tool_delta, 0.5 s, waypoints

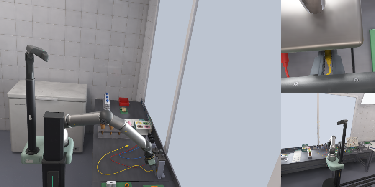R 253 1133 1465, 39 92 7, 17 0 -99, 12. Base. Camera 1188, 5 35 94, 99 -13 0

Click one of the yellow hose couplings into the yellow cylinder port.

R508500504499504500488 B500500500
